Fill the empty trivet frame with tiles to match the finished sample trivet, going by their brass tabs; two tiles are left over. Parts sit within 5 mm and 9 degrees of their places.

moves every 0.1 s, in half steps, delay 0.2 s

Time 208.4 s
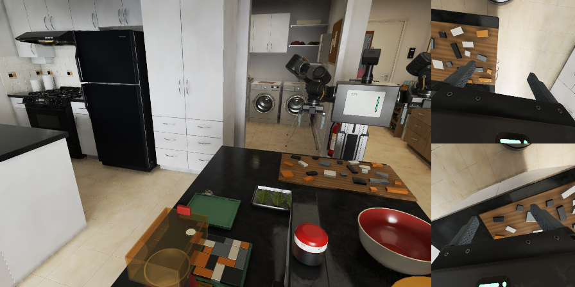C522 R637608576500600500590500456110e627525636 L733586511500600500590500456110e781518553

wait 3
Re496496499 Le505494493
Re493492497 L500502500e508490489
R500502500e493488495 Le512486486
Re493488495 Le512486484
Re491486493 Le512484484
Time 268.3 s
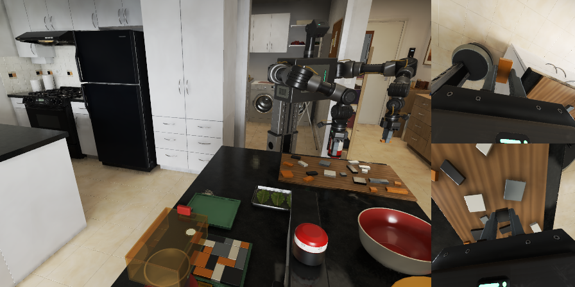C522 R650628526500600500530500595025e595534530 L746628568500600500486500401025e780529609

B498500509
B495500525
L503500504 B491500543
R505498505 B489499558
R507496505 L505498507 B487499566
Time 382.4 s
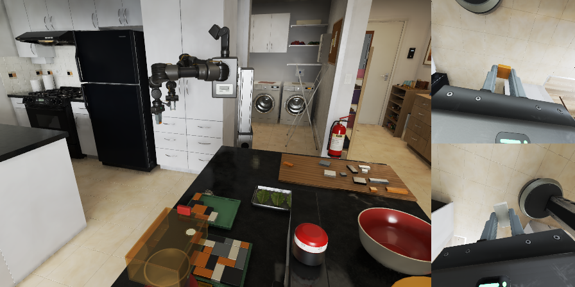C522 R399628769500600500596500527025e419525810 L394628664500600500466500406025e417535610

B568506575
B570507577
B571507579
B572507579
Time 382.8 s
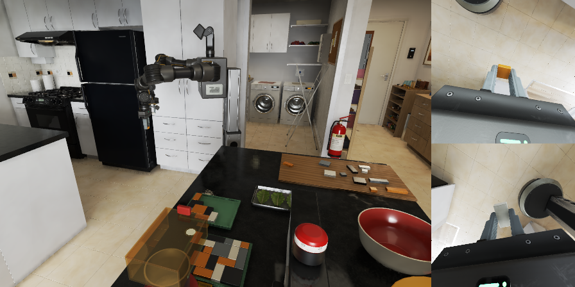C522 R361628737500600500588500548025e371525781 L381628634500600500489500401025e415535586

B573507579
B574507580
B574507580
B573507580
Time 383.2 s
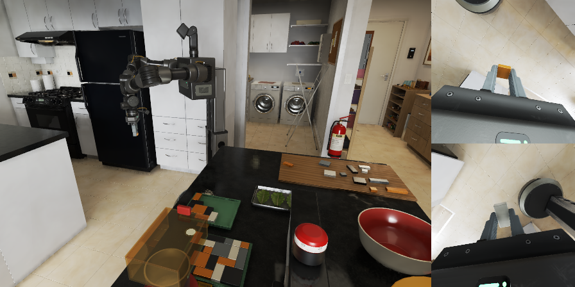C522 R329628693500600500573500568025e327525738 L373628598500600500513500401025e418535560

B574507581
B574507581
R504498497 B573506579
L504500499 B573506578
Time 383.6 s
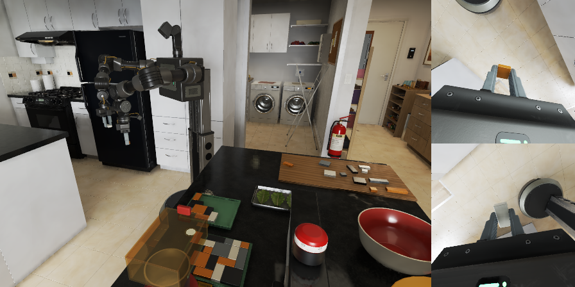C522 R310629649500600500557500582025e302525699 L374628566500600500535500406025e424535541

B572506577
B570506576
B568505574
B566505570
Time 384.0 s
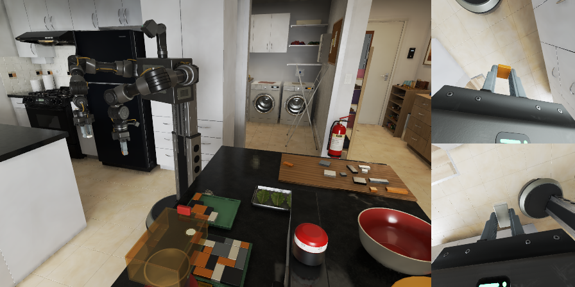C522 R301629595500600500535500594025e281525643 L384629530500600500556500417025e438535519

L502498502 B564504569
B563504567
B560504564
B559504563
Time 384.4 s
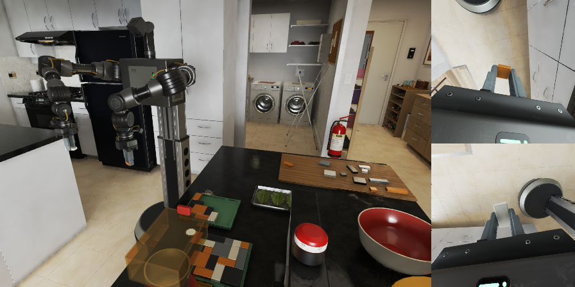C522 R306628540500600500510500599025e275525574 L402629497500600500575500434025e460535498

B555503559
B552503555
B549502552
B546502548
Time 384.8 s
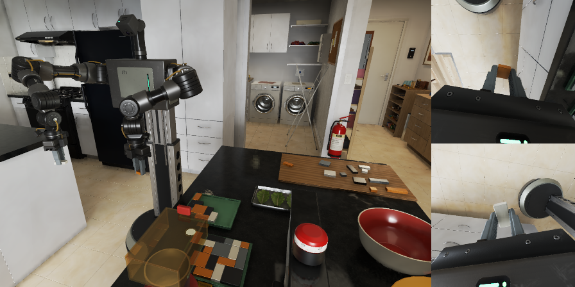C522 R319629499500600500491500600025e282525527 L421629476500600500587500450025e478535488

R498498502 B542502545
B539501542
B536501536
L498498502 B532501533
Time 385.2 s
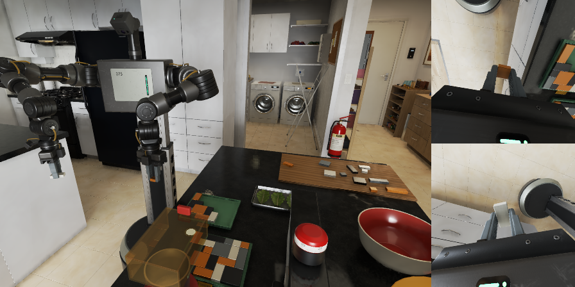C522 R333628472500600500477500597025e290525500 L437629463500600500593500462025e489535484

B528500530
B523500524
B519500521
R497498505 B516500519
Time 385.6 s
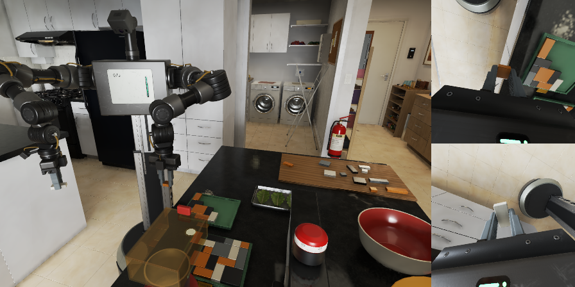C522 R346628452500600500467500594025e300525476 L451629454500600500596500472025e500535480

L498498502 B512500513
B507500509
B503500506
B502500510
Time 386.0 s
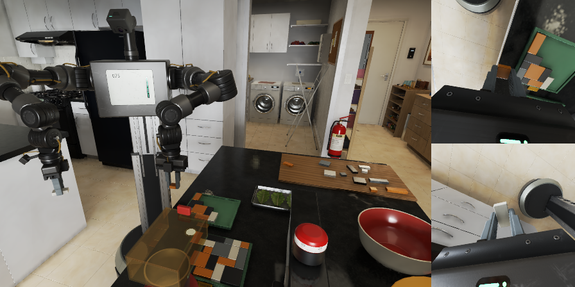C522 R353628443500600500462500593025e306525464 L457629450500600500597500477025e505535479

B503500519
B506500532
R506500497 L506502499 B509500545
B512500555
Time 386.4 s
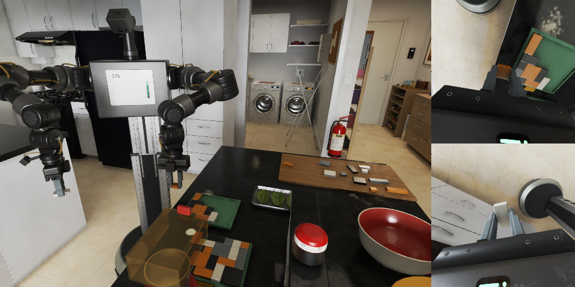C522 R357628440501600500459500591025e312525457 L462628452500600500598500481025e510535483

L506502499 B514501564
R502500502 B515501570
B516501575
R502498502 B516501576
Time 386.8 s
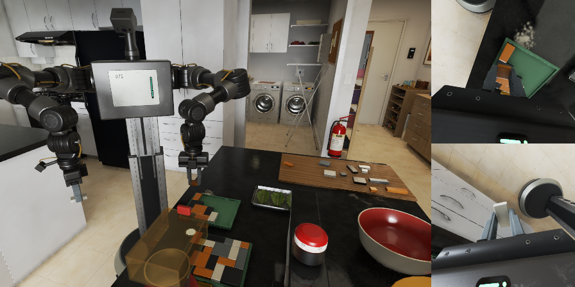C522 R383628430500600500444500583025e336525438 L484629459500600500600500498025e527535500

L500500502 B516501577
B516501574
B515501570
B513501562
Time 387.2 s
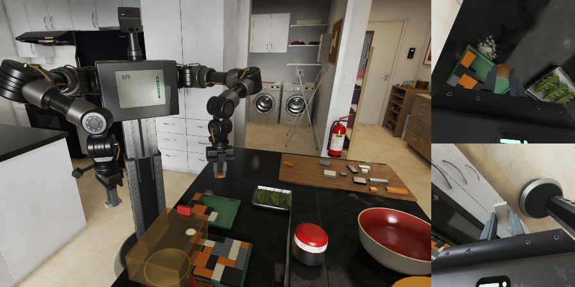C522 R413628424500600500429500570025e361525425 L506628473500600500598500518025e538535518

B511501553
R494498501 B509500541
L496498499 B506500529
Le499492496 B503500515
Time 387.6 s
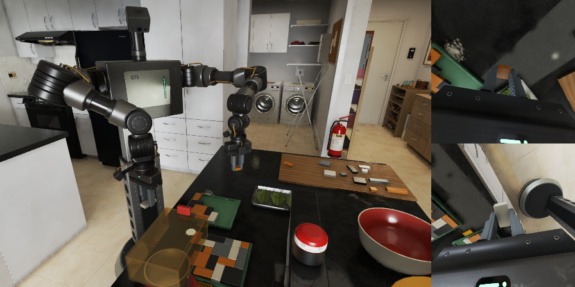C522 R442628424500600500417500556025e391525416 L524629489500600500593500536025e548535539

R494500499 L495498497
hold
hold
hold
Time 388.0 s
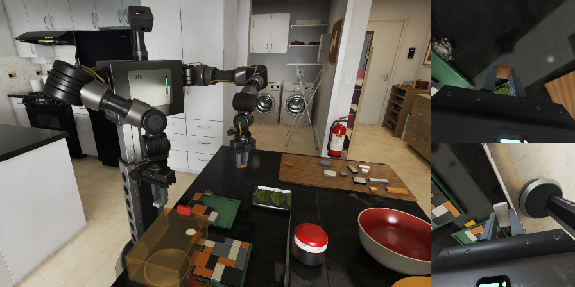C522 R449628425500600500414500551025e399525414 L528629494500600500591500541025e549534545

hold
R507500467 L487502482500508500500
R509500430 L469504460500518500500
R510500399 L449508433500528500500
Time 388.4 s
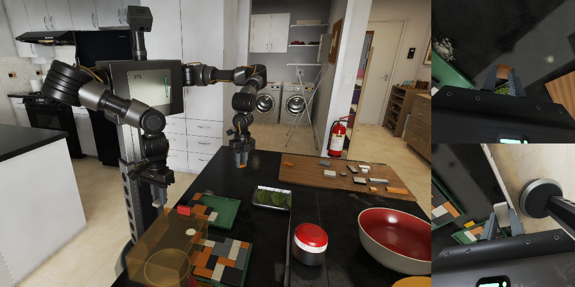C522 R449628425500600500414500551025e399525414 L528629494500600500592500540025e549534544

R511502393 L436510417500534500500
R510500411e511520502 L431512412500536500500
R509500440e504518499 L434512413500538498500
R506498471 L434510415498538498500
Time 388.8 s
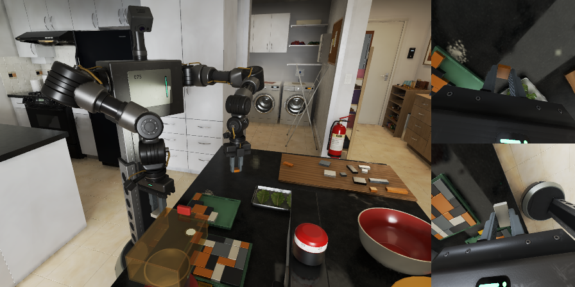C522 R451628408500600501414500551025e399526413 L520630483500600500597500524025e542536533

L434508415498538500500e420502419
L432512414500538500500e411504423
L434514413500538500500e401510426
L441518424498534498500e411514439
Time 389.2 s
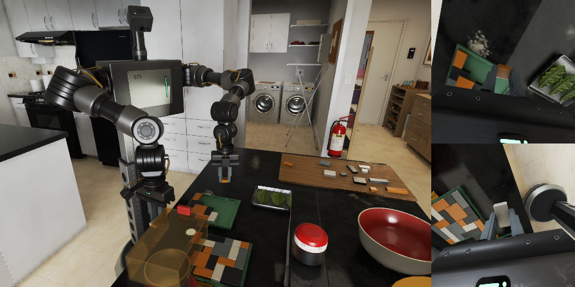C522 R452628400500600500414500551025e400529414 L506632465500600500600500498025e527537516

L454520436498528498500
L470530464498520500500
L485526480498514500500
L497516492
